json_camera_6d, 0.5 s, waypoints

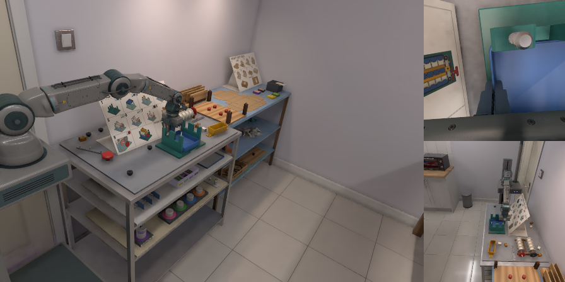R -221 -31 1583, -12 87 48, 81 37 -46, 2. Base. Camera 804, 12 -87 -48
{"arm": {"position": [-0.221, -0.031, 1.583], "rotation": [0.580, -0.330, 0.745, 0.805, 0.369, -0.464], "gripper": 0.002}, "base": [0.000, 0.000, 0.000]}

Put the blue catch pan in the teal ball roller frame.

{"arm": {"position": [-0.221, -0.029, 1.584], "rotation": [0.581, -0.331, 0.744, 0.805, 0.367, -0.465], "gripper": 0.003}, "base": [0.000, 0.000, 0.000]}
